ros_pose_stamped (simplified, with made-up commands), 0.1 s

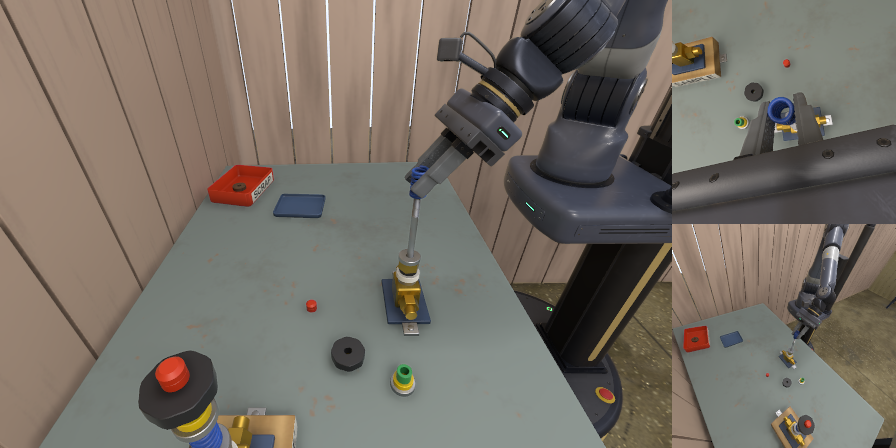R 470 302 234, 63 7 -77, 11 -99 0, 23. Base. Camera 567 712 444, 4 -83 -56, -100 -2 -3
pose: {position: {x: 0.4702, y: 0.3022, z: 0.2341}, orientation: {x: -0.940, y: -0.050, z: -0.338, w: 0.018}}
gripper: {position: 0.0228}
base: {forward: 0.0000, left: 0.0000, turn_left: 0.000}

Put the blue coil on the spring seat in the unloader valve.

pose: {position: {x: 0.4701, y: 0.3014, z: 0.2294}, orientation: {x: -0.940, y: -0.050, z: -0.338, w: 0.018}}
gripper: {position: 0.0000}
base: {forward: -0.0001, left: 0.0001, turn_left: 0.000}
